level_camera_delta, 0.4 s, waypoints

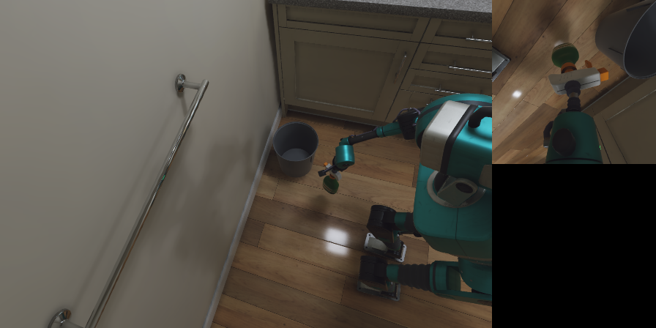R 195 1328 576, -12 98 13, -65 -18 74, 0. Camera 1710, -14 89 43, 99 16 0

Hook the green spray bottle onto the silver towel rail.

R499460500500500500500
